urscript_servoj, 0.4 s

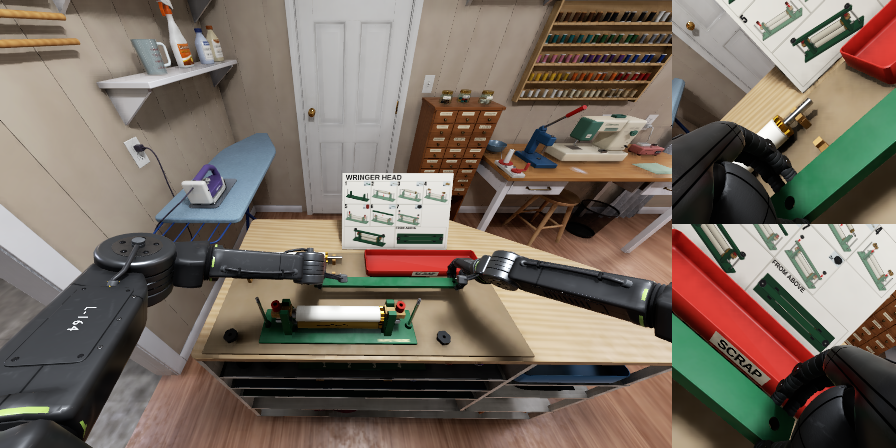R joints 86 64 -118 93 49 -31 58, 554 -361 91, 0 0 -100, 100 0 0, 27, tips 14 18 104, 20 57 105, 5 57 105, -9 36 47, -18 34 43. L joints 80 24 -110 95 38 -63 92, 554 50 91, -1 0 -100, -100 0 1, 27, tips 12 -18 104, 20 -57 105, 5 -57 105, -8 -34 48, -18 -34 44. Torso joints 809. Base. Camera 141 -2 669, 76 1 -65, 1 -100 0
servoj([1.4929, 1.1182, -2.0509, 1.6294, 0.8537, -0.5411, 1.0173]) # right
rq_move(171) # right
set_thumb([0.014, 0.018, 0.104]) # right
set_index([0.020, 0.057, 0.105]) # right
set_middle([0.005, 0.057, 0.105]) # right
set_ring([-0.009, 0.036, 0.047]) # right
set_little([-0.018, 0.034, 0.043]) # right
servoj([1.3965, 0.4257, -1.9158, 1.6500, 0.6623, -1.0917, 1.5972]) # left
rq_move(170) # left
set_thumb([0.012, -0.018, 0.104]) # left
set_index([0.020, -0.057, 0.105]) # left
set_middle([0.005, -0.057, 0.105]) # left
set_ring([-0.008, -0.034, 0.048]) # left
set_little([-0.018, -0.034, 0.044]) # left
set_torso([0.809])
set_base([0.000, 0.000, 0.0000])

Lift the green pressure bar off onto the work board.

servoj([1.3035, 1.0267, -2.0114, 1.4789, 0.6685, -0.4312, 1.1774]) # right
rq_move(218) # right
set_thumb([0.013, 0.039, 0.098]) # right
set_index([0.019, 0.047, 0.102]) # right
set_middle([0.005, 0.049, 0.102]) # right
set_ring([-0.009, 0.037, 0.047]) # right
set_little([-0.018, 0.035, 0.042]) # right
servoj([1.2695, 0.3680, -1.9556, 1.5010, 0.5381, -0.9973, 1.6538]) # left
rq_move(217) # left
set_thumb([0.016, -0.040, 0.098]) # left
set_index([0.019, -0.048, 0.102]) # left
set_middle([0.005, -0.049, 0.102]) # left
set_ring([-0.008, -0.035, 0.047]) # left
set_base([0.000, 0.000, -0.0001])
